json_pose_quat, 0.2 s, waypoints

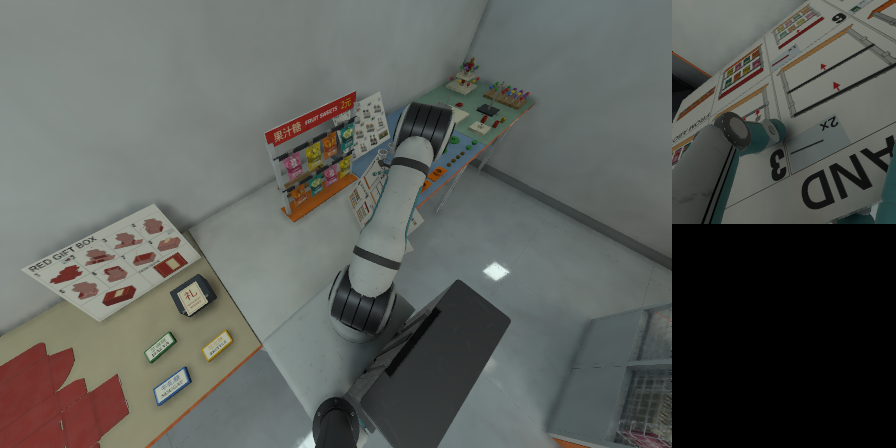R 331 -512 216, 11 25 -96, -39 -88 -27, 4, tips 0 -11 146, 113 -36 129, 7 7 150, -6 7 150, -112 -36 130. Base. Camera -6 134 959, 42 -39 -82, -68 -73 0
{"arm": {"position": [0.331, -0.512, 0.216], "rotation": [0.134, -0.969, 0.204, -0.029], "gripper": 0.004, "thumb": [0.000, -0.011, 0.146], "index": [0.113, -0.036, 0.129], "middle": [0.007, 0.007, 0.150], "ring": [-0.006, 0.007, 0.150], "little": [-0.112, -0.036, 0.130]}, "base": [0.000, 0.000, 0.000]}

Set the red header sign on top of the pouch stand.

{"arm": {"gripper": 0.000, "thumb": [0.000, 0.003, 0.139], "index": [0.109, -0.036, 0.133], "middle": [-0.002, -0.003, 0.140], "ring": [0.002, -0.003, 0.139], "little": [-0.110, -0.036, 0.131]}}
